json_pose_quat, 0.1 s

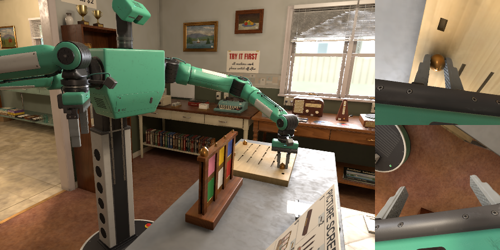R 436 -410 320, 0 0 -100, 82 -58 0, 110. L 668 421 45, 0 0 -100, -92 -40 0, 24. Base. Camera 1106 -704 527, -66 71 -25, 73 68 1
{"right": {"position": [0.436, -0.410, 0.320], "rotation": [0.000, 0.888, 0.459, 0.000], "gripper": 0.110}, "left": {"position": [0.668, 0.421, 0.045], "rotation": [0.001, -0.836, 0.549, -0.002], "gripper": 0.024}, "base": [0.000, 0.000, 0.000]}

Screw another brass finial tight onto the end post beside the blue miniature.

{"right": {"position": [0.436, -0.411, 0.320]}, "left": {"position": [0.668, 0.419, 0.058], "rotation": [0.001, -0.838, 0.546, -0.002], "gripper": 0.000}}
